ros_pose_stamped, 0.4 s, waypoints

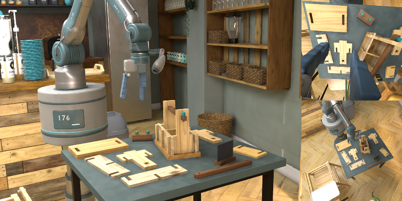R 435 341 226, 0 -1 -100, -19 98 -1, 60. Base. Camera 1812 314 481, -98 5 -19, 6 100 -3
pose: {position: {x: 0.4345, y: 0.3412, z: 0.2260}, orientation: {x: 0.098, y: -0.995, z: 0.006, w: 0.001}}
gripper: {position: 0.0600}
base: {forward: 0.0000, left: 0.0000, turn_left: 0.000}

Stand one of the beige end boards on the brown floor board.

pose: {position: {x: 0.4561, y: 0.3394, z: 0.2112}, orientation: {x: 0.336, y: -0.942, z: 0.016, w: -0.001}}
base: {forward: 0.0001, left: -0.0002, turn_left: 0.000}
